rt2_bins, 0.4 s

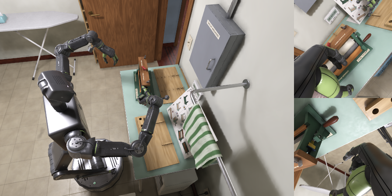R 525 38 240, -3 100 -7, -22 -8 -97, 51, tips 15 2 124, 15 92 126, 6 44 74, -10 40 66, -21 39 60. L 399 332 320, 0 -1 -100, -83 56 0, 44, tips 15 -17 124, 24 -77 126, 6 -77 125, -10 -40 66, -21 -39 60. Base. Camera 216 -642 1212, 27 52 -81, 91 -42 3

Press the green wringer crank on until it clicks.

1 128 128 128 128 128 128 120 128 128 128 128 128 128 128 128 128 128 128 128 128 128 128 128 128 128 128 128 128 137 128 128 128 128 128 128 128 128 128 128 128 128 128 128 128 128 128 128
